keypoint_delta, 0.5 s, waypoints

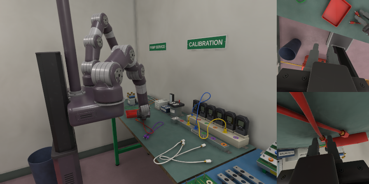R 12 511 1163, -4 65 76, -100 -1 -4, 23. L -166 230 1277, 0 100 0, 51 0 -86, 23. Base. Camera 533, -1 25 97, 100 5 0

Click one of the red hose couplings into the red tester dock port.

R500501502478502497523502499 L500500500 B500500500
